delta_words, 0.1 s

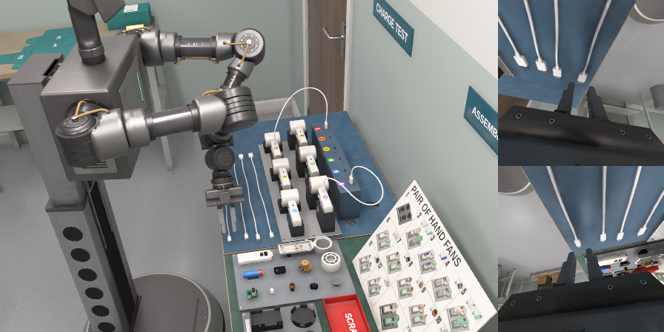R -141 1071 1187, 6 84 -54, 99 0 11, 20. L -192 1071 1601, -6 85 52, -99 0 -12, 25. Base. Camera 1105, -4 58 81, 100 8 0

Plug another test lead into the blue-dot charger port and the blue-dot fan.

R left 1 down 2 near 1 tipaway 0 L down 2 B500500500
